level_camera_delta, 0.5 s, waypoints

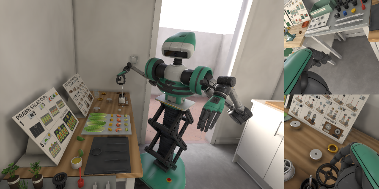R -186 430 1537, 12 93 -36, -94 -1 -35, 34, tips 16 13 124, 15 79 125, 7 44 68, -10 41 60, -21 40 55. L 331 333 624, 0 100 0, 68 0 73, 96, tips 15 12 123, 21 -106 124, 4 -106 125, -13 -107 122, -28 -104 102. Base. Camera 1397, 3 33 94, 100 -10 0

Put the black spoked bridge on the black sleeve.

R511499484500500500485t500504500i501495500m500500501r500500500l500500500 L500500500 B500500500
